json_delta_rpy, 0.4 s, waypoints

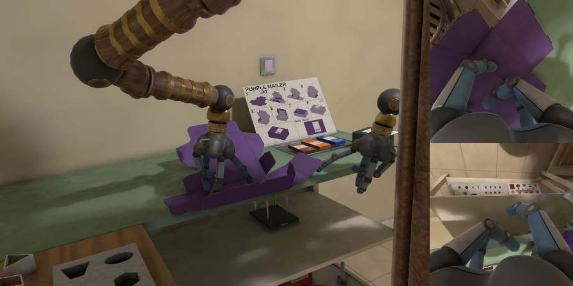R 454 -282 830, 20 23 -95, 62 72 30, 86, tips 0 34 122, 27 0 179, 0 139 161, -27 0 179. L 612 179 878, 2 21 -98, 6 98 21, 86, tips 0 -35 122, 28 0 179, -1 -140 160, -28 0 179. Base. Camera -370 563 1299, 89 -38 -25, -41 -91 -9

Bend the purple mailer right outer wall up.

{"right": {"position": {"x": 15.2, "y": 19.8, "z": 75.3}, "rotation": {"roll": -7.5, "pitch": 6.5, "yaw": 8.4}, "grip": 0.45, "thumb": {"thumb_x": 0.0, "thumb_y": -0.4, "thumb_z": -0.9}, "index": {"index_x": -0.3, "index_y": 0.0, "index_z": -0.4}, "middle": {"middle_x": -0.4, "middle_y": 1.1, "middle_z": -0.9}, "ring": {"ring_x": 0.3, "ring_y": 0.0, "ring_z": -0.4}}, "left": {"position": {"x": 0.5, "y": 2.6, "z": -4.6}, "rotation": {"roll": 2.9, "pitch": -0.1, "yaw": 0.2}, "grip": 0.36, "thumb": {"thumb_x": 0.0, "thumb_y": 0.0, "thumb_z": -0.1}, "index": {"index_x": 0.2, "index_y": 0.0, "index_z": -0.2}, "middle": {"middle_x": 2.0, "middle_y": 8.4, "middle_z": 5.2}, "ring": {"ring_x": -0.1, "ring_y": 0.0, "ring_z": -0.2}}, "base": {"forward": -0.1, "left": 0.2, "turn_left": 0.0}}
